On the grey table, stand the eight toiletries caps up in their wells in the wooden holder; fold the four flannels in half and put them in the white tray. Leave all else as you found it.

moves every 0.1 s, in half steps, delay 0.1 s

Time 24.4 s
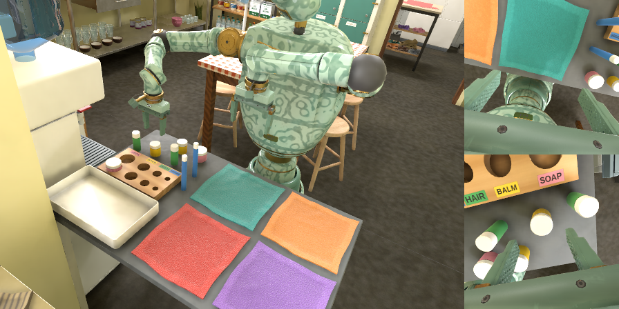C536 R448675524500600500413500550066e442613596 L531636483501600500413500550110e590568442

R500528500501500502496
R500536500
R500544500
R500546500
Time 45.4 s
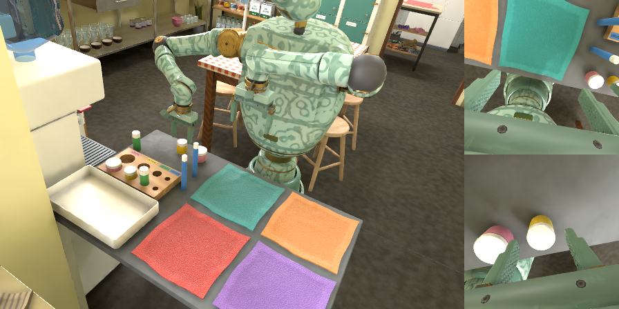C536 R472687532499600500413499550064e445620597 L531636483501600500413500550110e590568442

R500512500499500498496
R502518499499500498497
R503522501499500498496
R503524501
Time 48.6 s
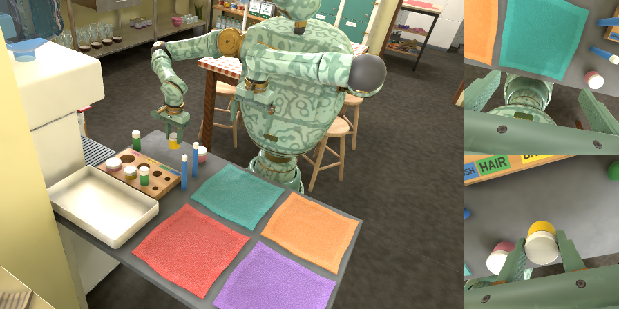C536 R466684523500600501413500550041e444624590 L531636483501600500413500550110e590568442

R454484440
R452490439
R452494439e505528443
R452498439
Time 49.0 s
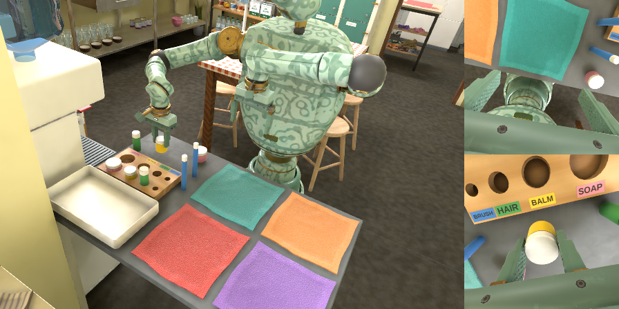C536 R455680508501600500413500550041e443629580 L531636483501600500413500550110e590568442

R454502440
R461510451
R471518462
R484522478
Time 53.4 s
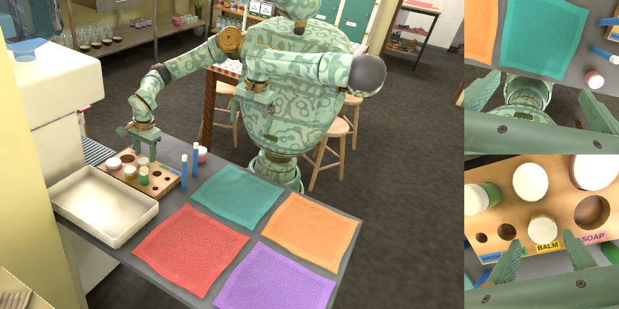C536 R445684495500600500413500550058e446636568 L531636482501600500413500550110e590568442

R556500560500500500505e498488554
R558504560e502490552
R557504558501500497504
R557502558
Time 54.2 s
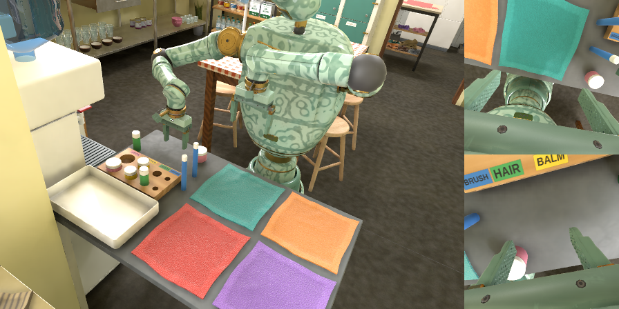C536 R470684520499600499413500550076e445629588 L531636483501600500413500550110e590568442

R576516508
R570516498
R558514496e519548472
R542510499e518536479
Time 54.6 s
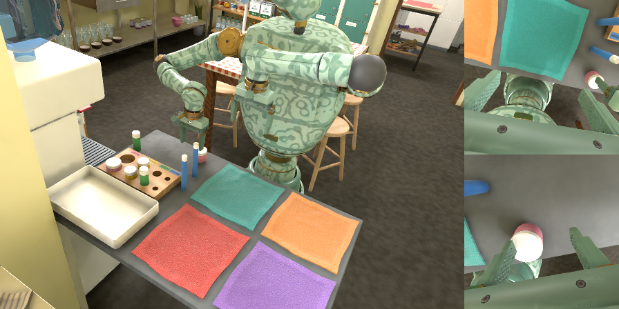C536 R485688523500600499413500550076e448636585 L531636483501600500413500550110e590568442

R530508500
R516504498
hold
hold
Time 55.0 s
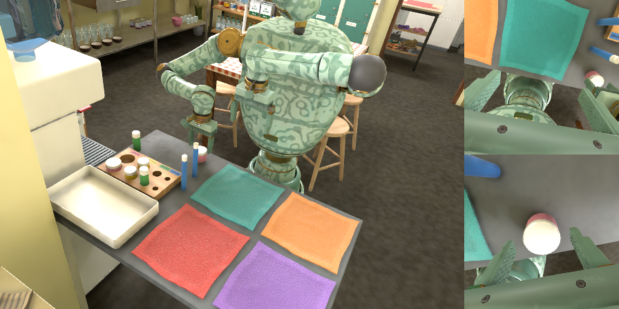C536 R492689522500600499413500550076e450642581 L531636483501600500413500550110e590568442

hold
hold
R501502502
R499508503502500499496
R499514503
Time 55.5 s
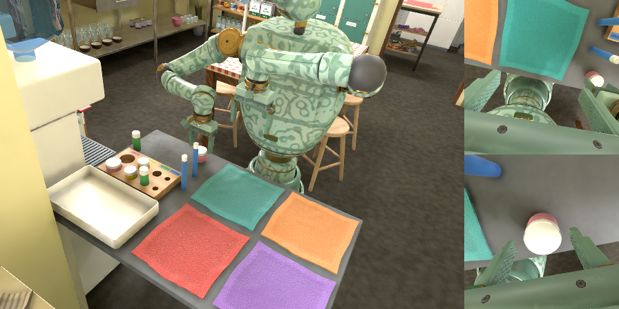C536 R492690522500600500413500550075e450642581 L531636483501600500413500550110e590568442

R498516501500500500496
R498516501
R500516500
R500514500
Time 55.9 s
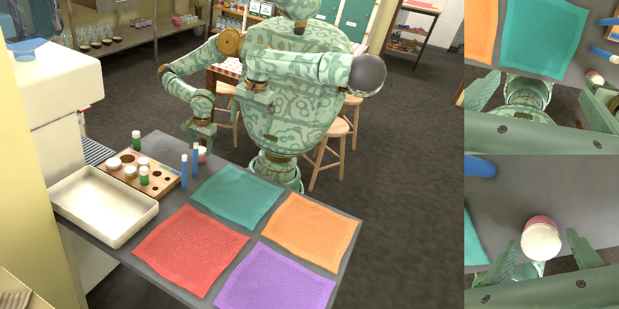C536 R491693522500600500413500550068e451643582 L531636483501600500413500550110e590568442

R500510500
hold
hold
R501500502500500500496
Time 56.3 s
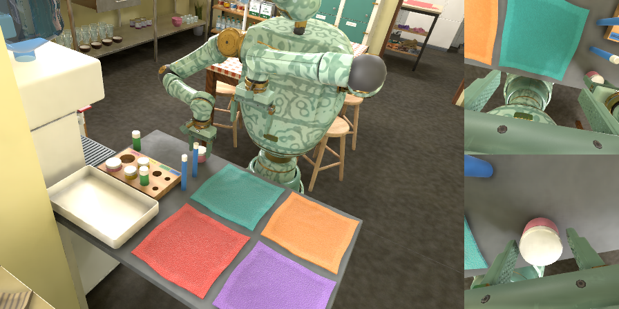C536 R491695522500600500413500550068e452644583 L531636483501600500413500550110e590568442

hold
R500500500500500500496
R502498499500500500496
R502498499500500500496
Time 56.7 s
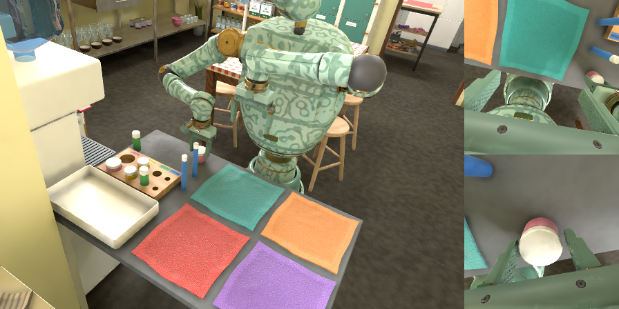C536 R491696522500600500413500550062e452644583 L531636483501600500413500550110e590568442

R501500502500500500496
R501500502500500500496
R500498500500500500496
R500498500500500500496
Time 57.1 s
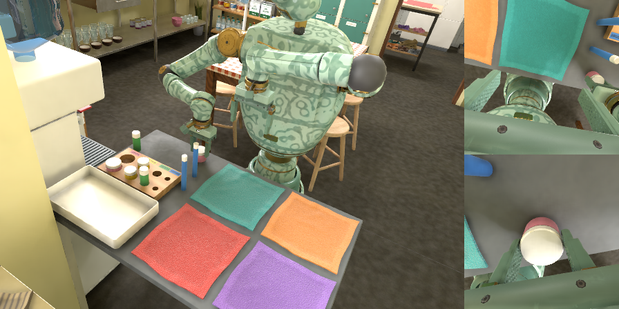C536 R491695522500600500413500550053e452644583 L531636483501600500413500550110e590568442

hold
R501500502500500500496
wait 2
R500488500
R496478501
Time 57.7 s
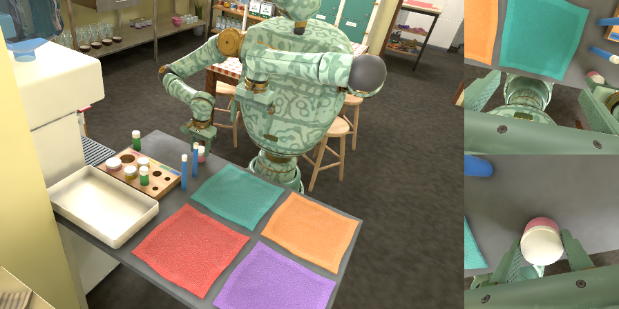C536 R491695522500600500413500550053e452644583 L531636483501600500413500550110e590568442

R485468501
R471464502
R451466505
R435472509
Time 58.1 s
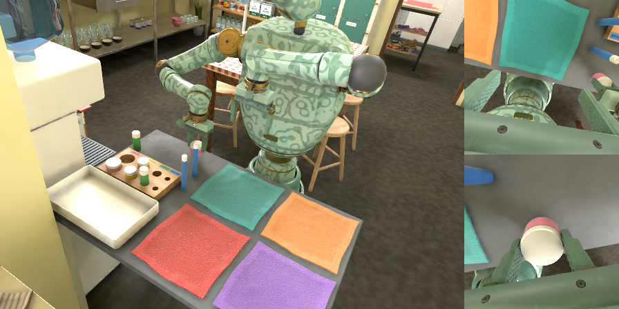C536 R487689523500600500413500550053e449639583 L531636483501600500413500550110e590568442

R431476508
R427478505
R430480494e492466520
R430482483499500503500
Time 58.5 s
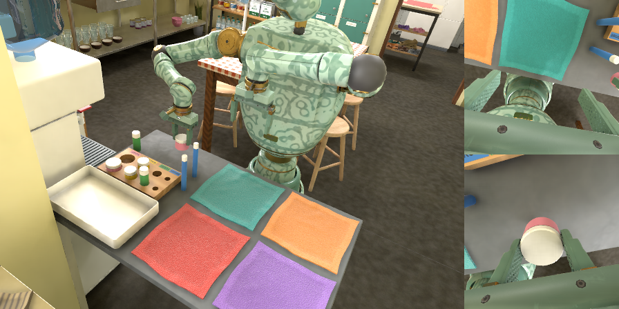C536 R471684524501600501413500550053e445627590 L531636483501600500413500550110e590568442

R432484476
R432486472
R435486468
R435486468
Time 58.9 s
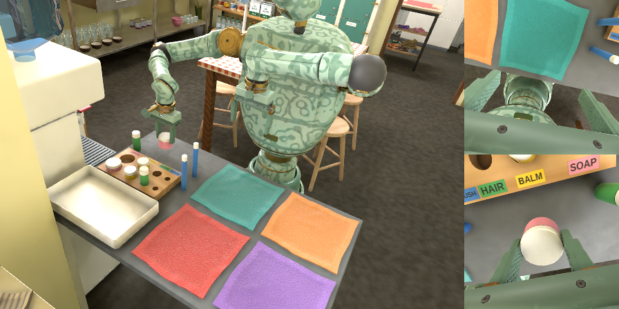C536 R457681518500600500413500550053e444624590 L531636483501600500413500550110e590568442

R433488469
R433490469
R435492468500500500500
R435496468
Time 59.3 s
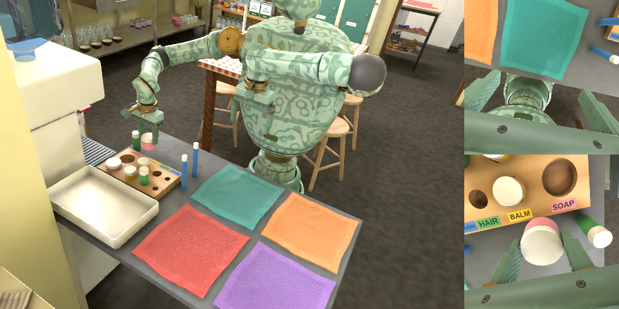C536 R444679512500600500413500550053e443626584 L531636483501600500413500550110e590568442

R435500468
R438504470e503524456
R452514475
R468526484
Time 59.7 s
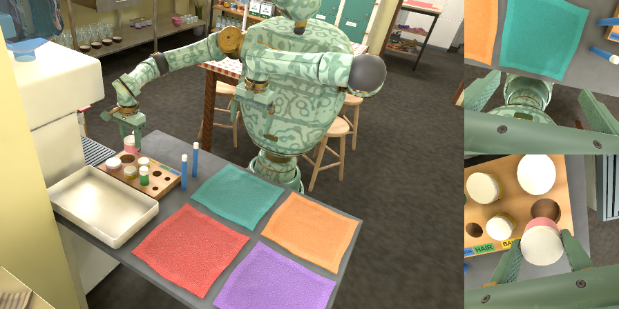C536 R430679505501600500413500550053e443630576 L531636483501600500413500550110e590568442

R482528492
R495526498
R500514500
hold
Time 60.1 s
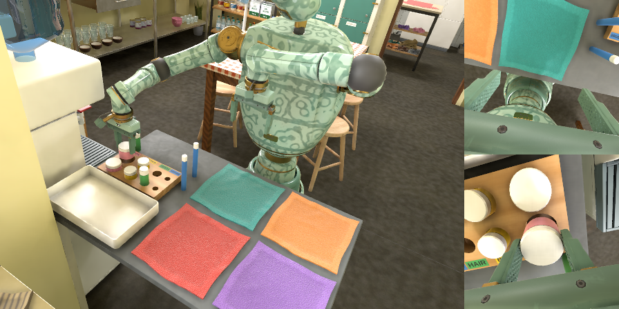C536 R425685502500600500413500550053e444634572 L531636483501600500413500550110e590568442

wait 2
R501504502
R500508500
R502510499
R502508499
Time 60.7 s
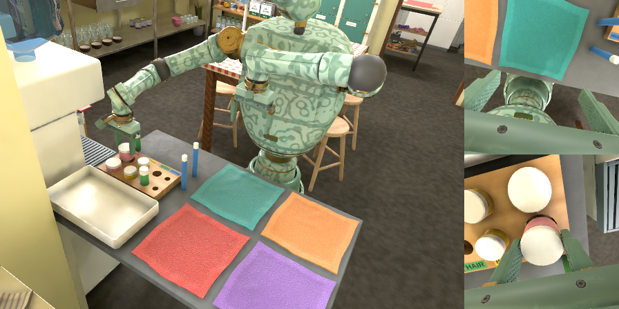C536 R425686502500600500413500550053e445634572 L531636483501600500413500550110e590568442

R503506501
R501504502
R500504500
R500504500
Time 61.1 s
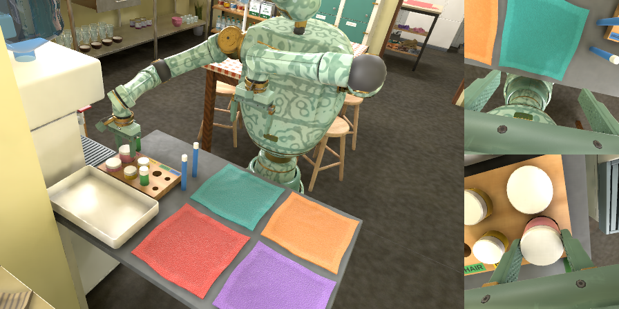C536 R425688502500600500413500550053e445635572 L531636483501600500413500550110e590568442

R500504500
R501506502
R503508501
R503508501
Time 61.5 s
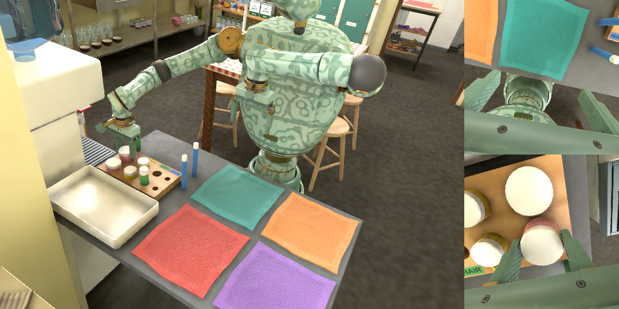C536 R425689502500600500413500550053e446636572 L531636483501600500413500550110e590568442

R500508500
R500510500
R501510502
R501508502
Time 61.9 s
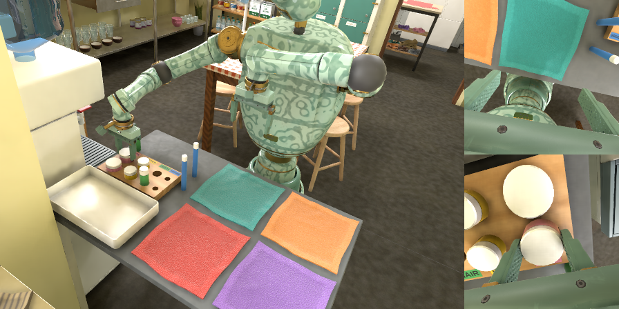C536 R425692502500600500413500550053e446637572 L531636483501600500413500550110e590568442

R500506500
R502504499
R502502499
hold
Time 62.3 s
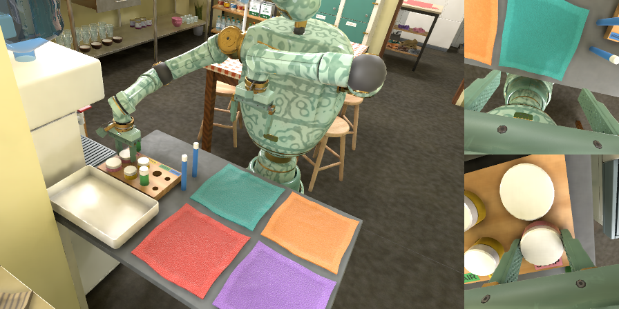C536 R425693502500600500413500550053e447638572 L531636483501600500413500550110e590568442

hold
R501502502500500500512
hold
hold
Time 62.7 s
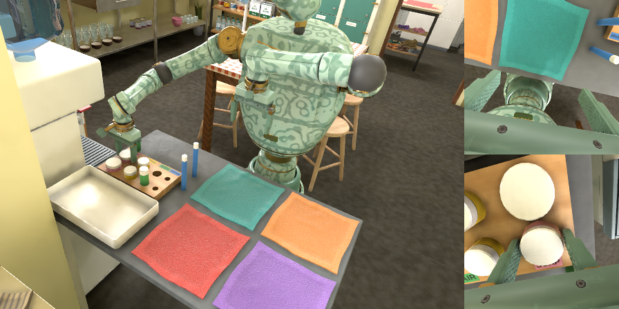C536 R425693502500600500413500550058e447638571 L531636483501600500413500550110e590568442

R500498500
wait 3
R500486500
R502472499
R502456499
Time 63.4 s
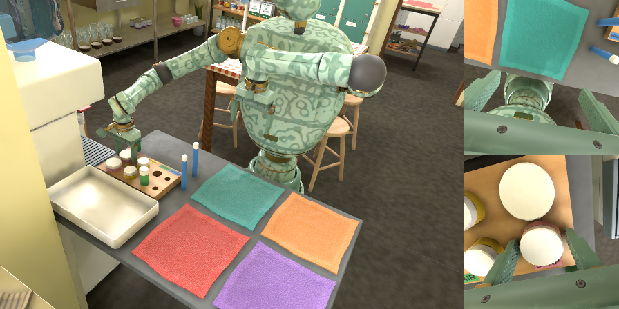C536 R425693502500600500413500550065e446637572 L531636483501600500413500550110e590568442

R501446504500500500497
R503440525
R507444549499500498496
R508464569
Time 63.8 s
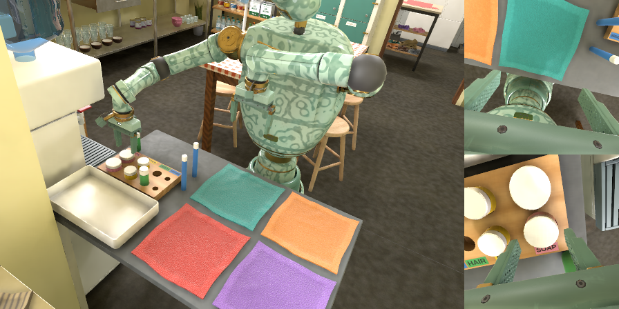C536 R426682504499600500413499550062e443631574 L531636482501600500413500550110e590568442

R511486581500500500496
R511498575
R509500565
R505498549
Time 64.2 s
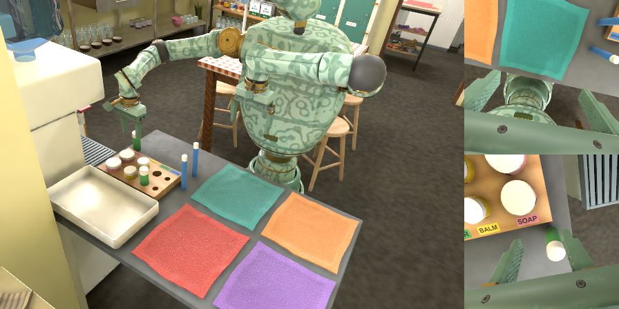C536 R428678520499600500413500550054e442620591 L531636483501600500413500550110e590568442

R504498535
R502498518
R502500506502500499497
R501500502502500499497
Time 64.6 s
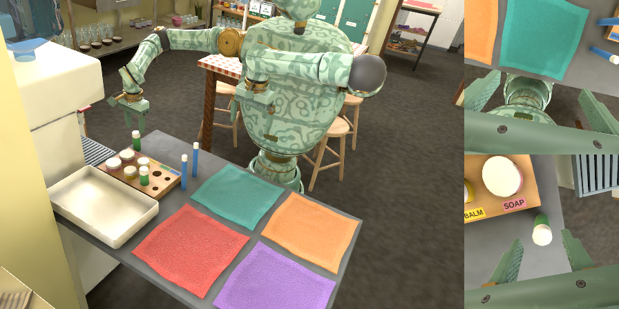C536 R429678527500600500413500550054e443611597 L531636483501600500413500550110e590568442

hold
hold
hold
R502504499
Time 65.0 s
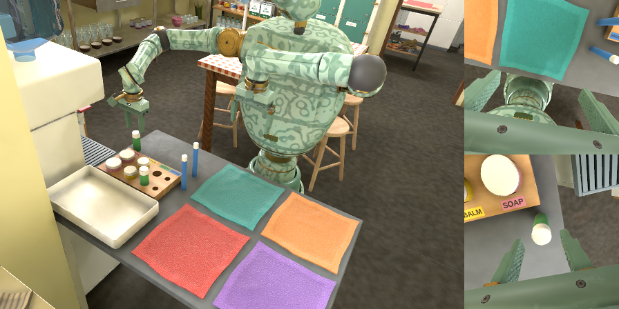C536 R429678528500600501413500550051e443611597 L531636483501600500413500550110e590568442

R502510499498500501497
R501516502e504510505
R501522502500500500497
R501530502
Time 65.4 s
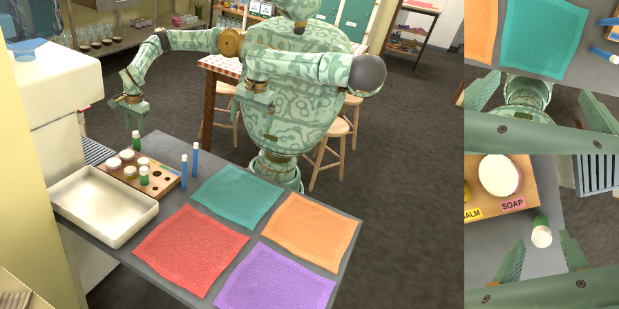C536 R429680528500600500413500550045e443612598 L531636483501600500413500550110e590568442

R500532500
R503530501
R501524502498500501500
R500518500
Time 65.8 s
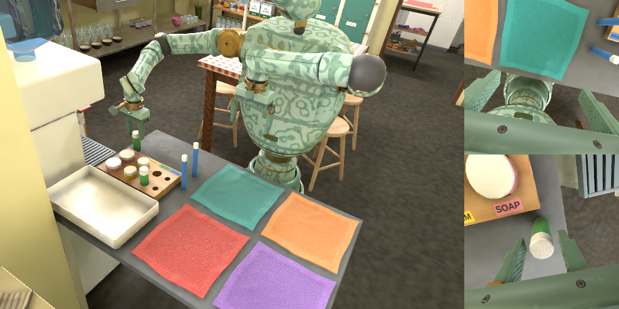C536 R429687528500600500413500550045e444617597 L531636483501600500413500550110e590568442

R500512500500500500497
hold
R500500500
R500498500500500500496
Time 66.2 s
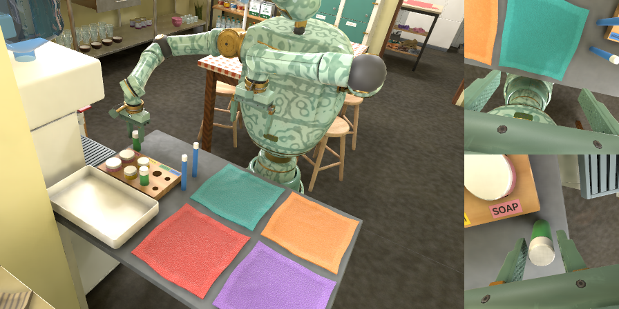C536 R429689528500600500413500550042e444619597 L531636483501600500413500550110e590568442

hold
R500500500500500500496
hold
R501498502499500503496
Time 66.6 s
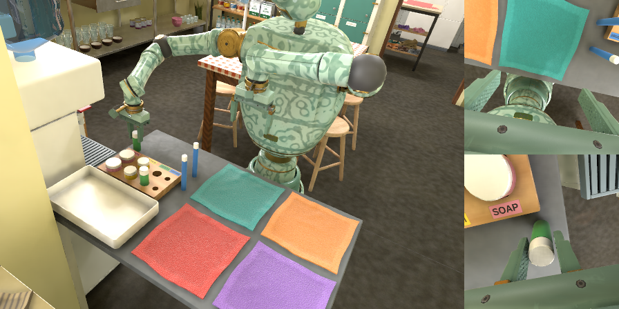C536 R429689527500600500413500550034e444619596 L531636483501600500413500550110e590568442

hold
R502498499500500500496
hold
R500500500500500500496
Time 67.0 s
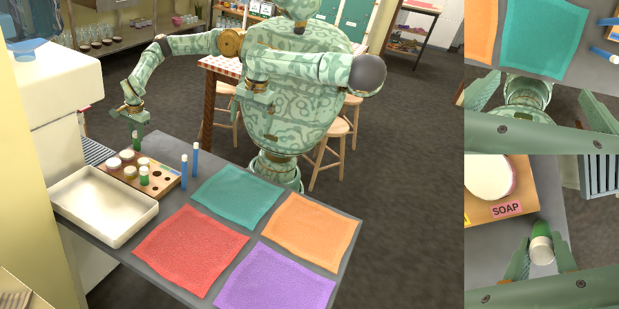C536 R429689528500600500413500550029e444618597 L531636483501600500413500550110e590568442

hold
hold
R501488502
R501474502
R500458500500500500505
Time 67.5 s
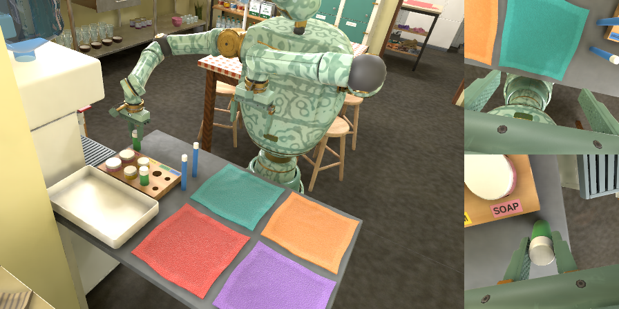C536 R429689528500600500413500550029e444618597 L531636483501600500413500550110e590568442

R501446497
R505434492
R513432483501502497500
R527448462
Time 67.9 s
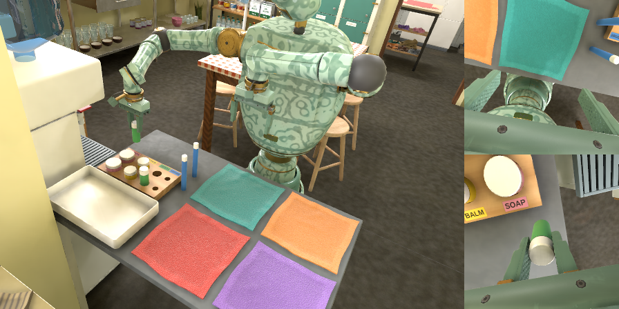C536 R429676526499600500413500550029e443612597 L531636483501600500413500550110e590568442

R538474441
R543490431
R546496428
R546498428
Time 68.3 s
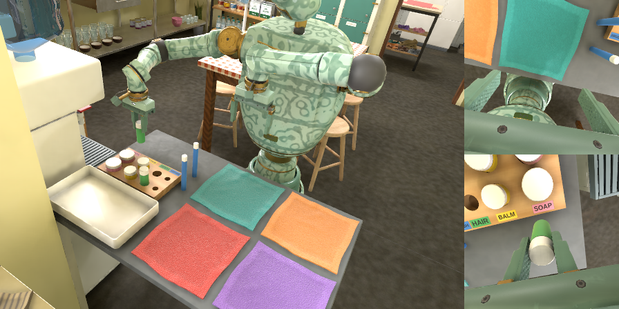C536 R437670514500600500414500550029e442620588 L531636483501600500413501550110e590568442

R544500428
R544500428
R545500430e508530424
R547502430
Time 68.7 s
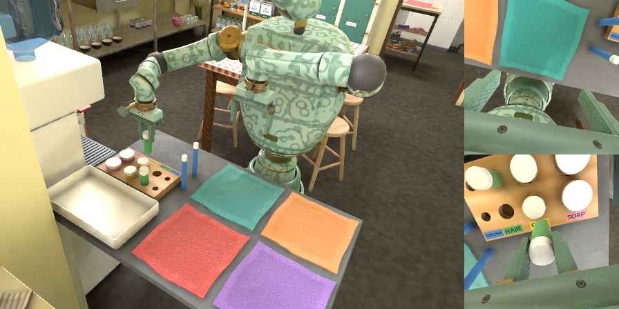C536 R446670498500600500414500550029e442628572 L531636483501600500413501550110e590568442

R542506435
R533518450
R524532466
R513536483
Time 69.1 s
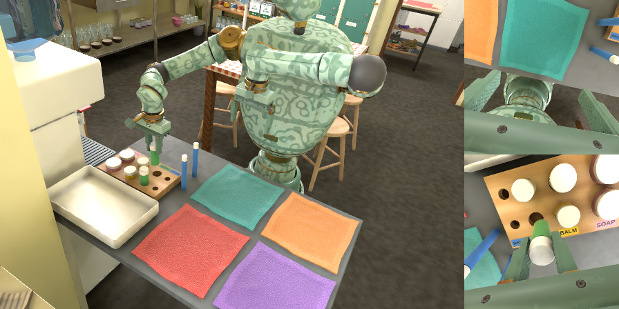C536 R454672487500600500414500550029e445633557 L531636482501600500413500550110e590568442

R505528496
R500514500
hold
hold
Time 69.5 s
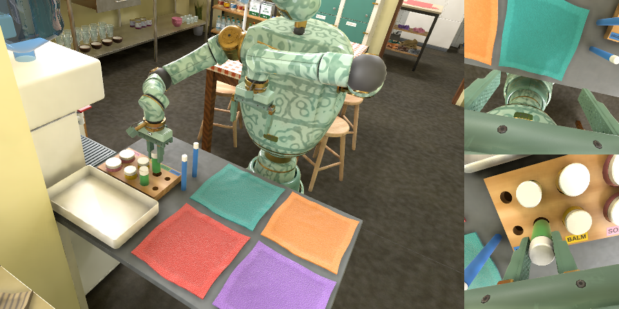C536 R455679484500600500414500550029e447637555 L531636483501600500413500550110e590568442

hold
R501500502
R503506501
R503510501e509512501
R503510501
R501508502
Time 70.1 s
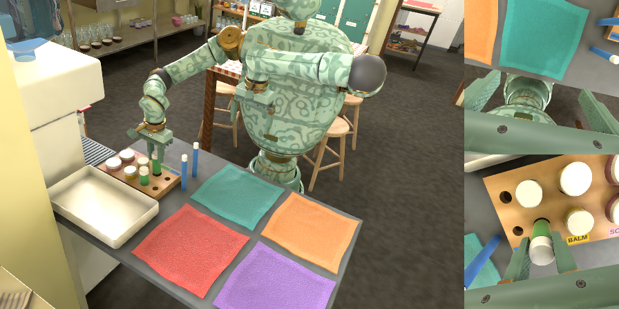C536 R456680484500600500414500550029e448638555 L531636483501600500413500550110e590568442

R501506502
R501504502
R501504502
R500504500
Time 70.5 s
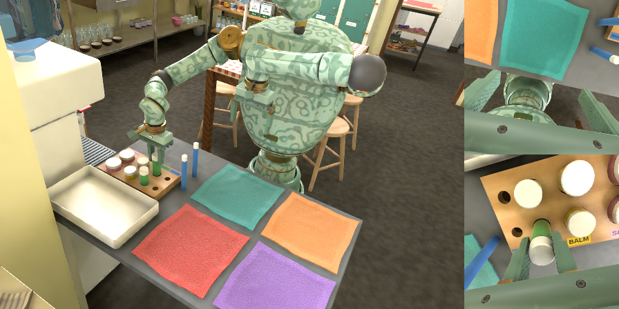C536 R456682485500600500414500550029e449639556 L531636483501600500413500550110e590568442

R500506500
R503506501
R503508501
R500510500
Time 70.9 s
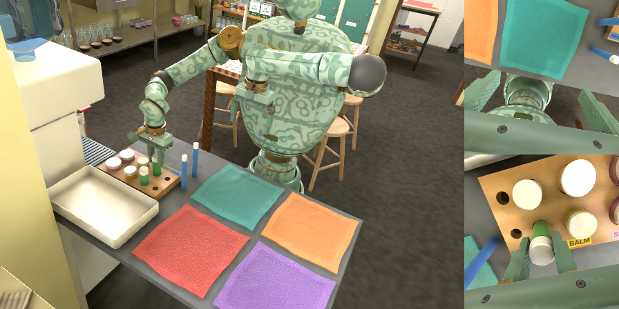C536 R456683485500600500414500550029e449640556 L531636483501600500413500550110e590568442

R500510500
R501508502
R501508502
R500508500
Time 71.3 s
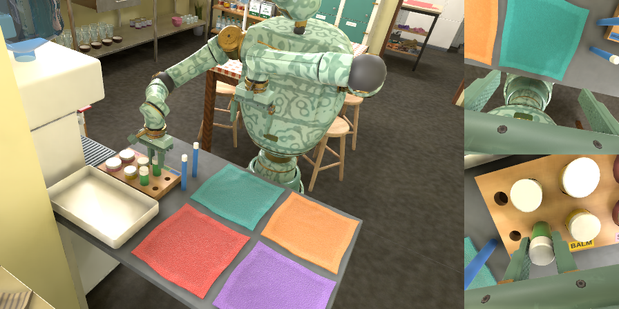C536 R456685485500600500414500550029e450641556 L531636483501600500413500550110e590568442

R502508499
hold
hold
R500500500
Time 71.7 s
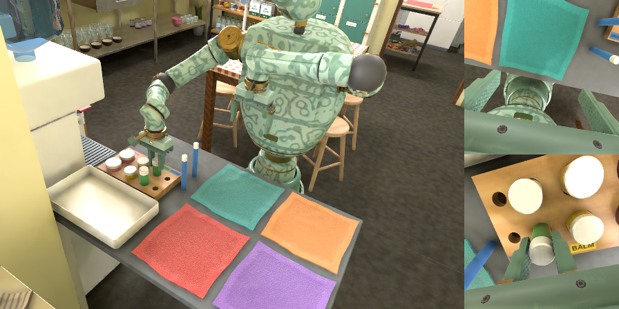C536 R456687485500600500414500550029e451642556 L531636483501600500413500550110e590568442

hold
hold
R501500502500500500512
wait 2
R500498500
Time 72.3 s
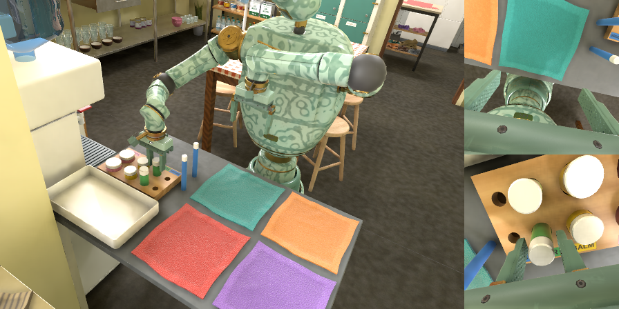C536 R456687485500600500414500550041e451642556 L531636483501600500413500550110e590568442

hold
hold
hold
R500488500
